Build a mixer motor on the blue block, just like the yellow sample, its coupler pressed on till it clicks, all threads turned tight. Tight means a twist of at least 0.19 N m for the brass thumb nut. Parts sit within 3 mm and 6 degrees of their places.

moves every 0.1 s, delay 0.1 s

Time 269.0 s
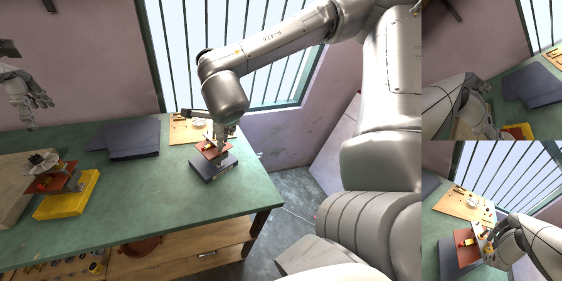C541 R508586350501600502524498597021t516532634i525575635m506563635r489543570e579500341 L388555342500600500546500411104t509510633i525388635m506387635r489387631e356545251 E473541

R497499499500523501500t503533486m499483491r500500497
R496499501500524501500t503532486m499484491r500500497
R495498502500524501500t503532486r500500497
R494498503500524501500t504534485i499489496m499482491r500501497
R494499503501525501500t504534485i499489497r500501497e479500505
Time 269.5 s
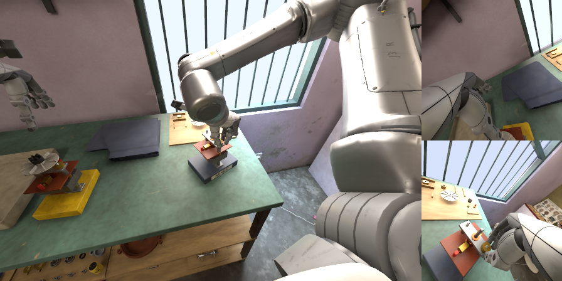C541 R508586349502600501560498580012t516535633i524566633m506561634r489543565e567499345 L388555342500600500546500411104t509510633i525388635m506387635r489387631e356545252 E473541

R496499504501526501500t504534485m500492497r500501497
R498499504501525500500t503531486i499486496m501499501r500501497
R499499504501525500500t503529487i498485495m501498501
R499499503501525501500t503529486m501496499r500501499
R499499504501525501500t503530486i498486495m500495498r500502499
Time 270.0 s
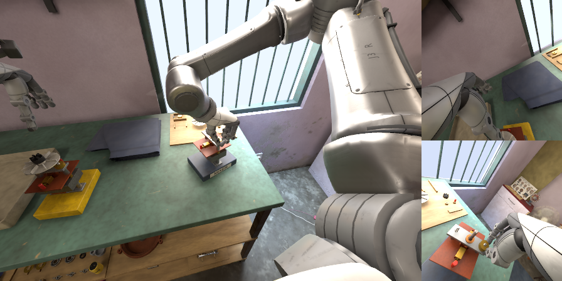C541 R508586349502600500590498544000t517543632i524564634m505546629r489545561e559501347 L388555342500600500546500411104t509510633i525388635m506387635r489387631e357545252 E473541

R500499505501525500500t503530485i499486495m500495497
R500499506500525500500t503527487m500496498e494504503
R500500504500524500500t501520490m500497499e495503502
R500500503501524500500t501518490i498486495m500497499
R500501503501522500500t501519490m500497499
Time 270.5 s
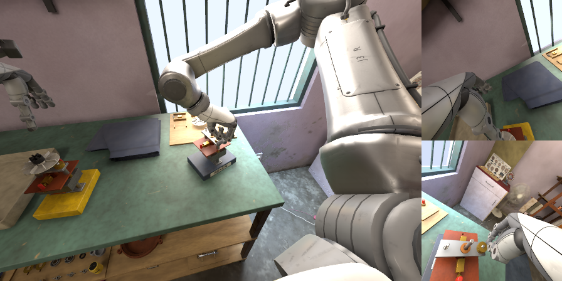C541 R507586349502600500600498503000t520555629i526563634m505542628r489547560e556503349 L388555342500600500546500411104t509510633i525388635m506387635r489387631e357545252 E473541

R500501504500514501500t501519490
Rt501518490i497485494
Rt501517490i496484494
R500500502t501516491
Rt501516491i496483494
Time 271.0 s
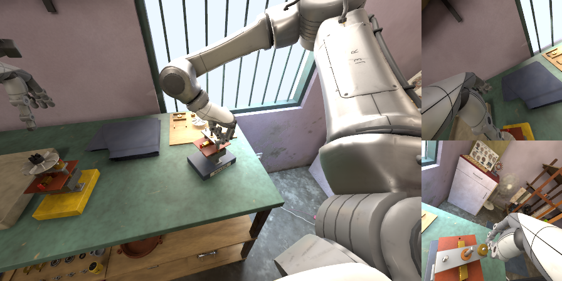C541 R508586350501600499600499491000t521559628i526565635m505540627r489547560e557504349 L388555342500600500546500411104t509510633i525388635m506387635r489387631e356545251 E473541

R500499499500500500500t500510494i497485495m500501501r500501498
Rt500502498i498489497m500505503
Rt499494502i498494499m501508505r500501498
Rt497486504i499499500m501510506r500501498
Rt497486504m501508504r500499501
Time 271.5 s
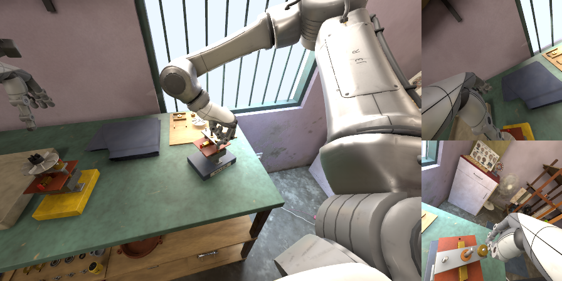C541 R508586350501600499600499492000t520557628i526565636m506546631r489548558e557503348 L388555342500600500546500411104t509510633i525388635m506387635r489387631e356545251 E473541

Rt498491503i500497499m500504502r500498504
R498500500t501504498i499490497m500496498r500498505
Rt503515492i497484494m499491494r500499503
Rt504516491i497484494m499490494r500501500
Rt503514491i497486494m499493495r500501498
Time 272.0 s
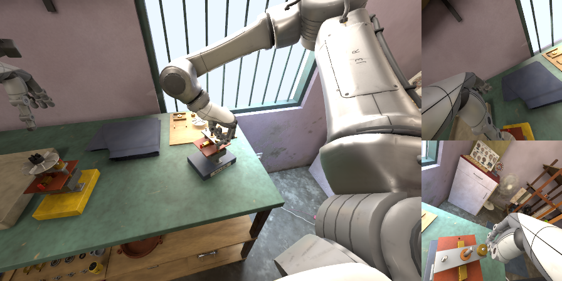C541 R508586349501600499600498492000t520558627i527563635m506543629r489546562e557503349 L388555342500600500546500411104t509510633i525388635m506387635r489387631e357545251 E473541

Rt501506496i498491497m500499500r500501497
R501499499500500500500t500498500i498495499m501505503
Rt498490503i499499500m501509505r500501498
Rt497485505i500502501m501510505r500501498
Ri500502501r500500501
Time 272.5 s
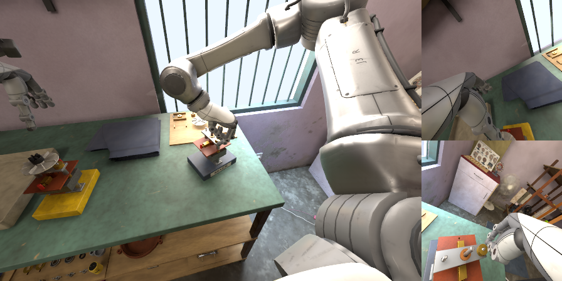C541 R508586349501600499600498492000t520555627i527564636m506547631r489547559e558503348 L388555342500600500546500411104t509510633i525388635m506387635r489387631e356545251 E473541

Rr500498504
Rr500498505
Ri499499499r500499504
Rt498488504m500504502r500499502
Rt497484505i500501500m500508503r500499503
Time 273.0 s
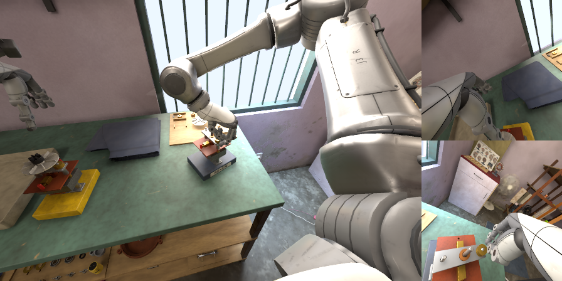C541 R508586349501600499600498492000t520553627i526565636m506550632r489545564e558503349 L388555342500600500546500411104t509510633i525388635m506387635r489387631e356545251 E473541

Rt496477505i500506500m501517503r500499505
Rt495474505i500508500m500515501r500499506
Rt495475505i500507500m500515501r500499505
Rt496477505m500509500
Rt498486503i500501500
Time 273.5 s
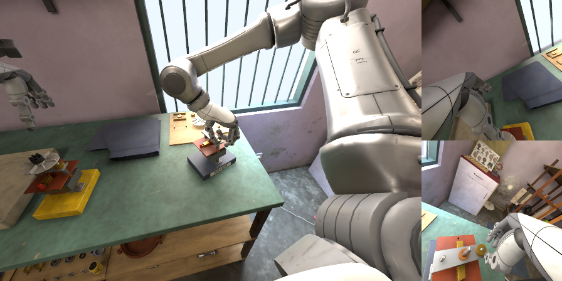C541 R508586349501600499600499492027t515529633i526573636m506570635r489543571e558503349 L388555342500600500546500411104t509510633i525388635m506387635r489387631e357545252 E473541

Rt500499501
Rt501505500
Rt501507499
hold
R500500500
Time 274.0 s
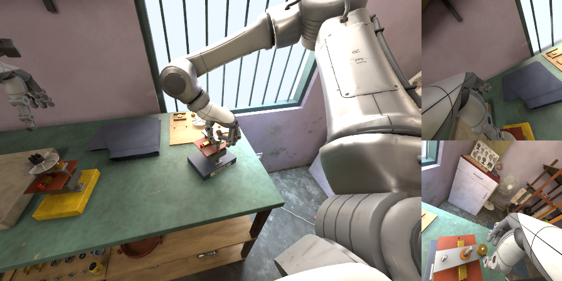C541 R508586349501600499600499492030t515527634i526573636m507573635r489543571e558503348 L388555341500600500546500411104t509510633i525388635m506387635r489387631e357545251 E473541

Rt500501500
R500499500t500499501i500498500m500499501
R498498503501499500500t500503501m500498501
R496497506501498500500t500506499i499495499m500497499r500500499
R495496508501494500500t500501500i500499500m500499500r500501500e490494498
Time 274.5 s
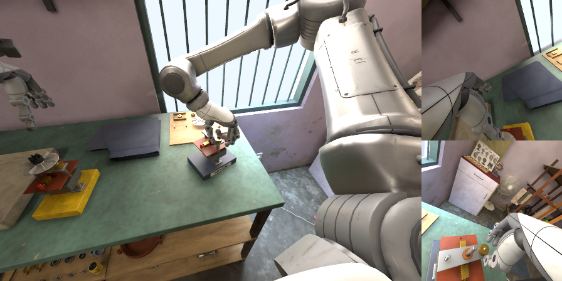C541 R507585351501600499600498493025t515529634i526570636m507571636r489543571e557503348 L388555341500600500546500411104t509510633i525388635m506387635r489387631e357545251 E473541

R495497509501490499500t500501500i500501500e488488495
R497497505501482500500m500501500e491489494
R499499501500474500500e499492495
R501499498500466500500r500499500
R501499498501460500500
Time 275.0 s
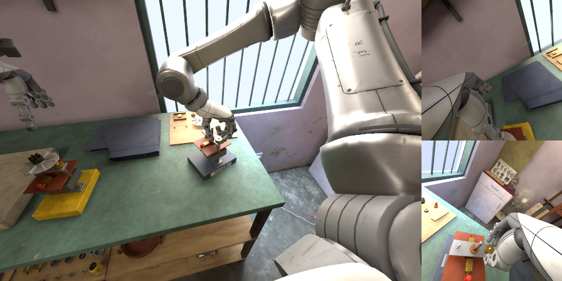C541 R505585353502600500595498532025t515530634i526571636m507571635r489544571e555498345 L388555341500600500546500411104t509510633i525388635m506387635r489387631e357544251 E473541

R502499499501458500500
R501499499500457500500e522494493
R501499499500457500500
R501499498500457501500
R502500498500457501500
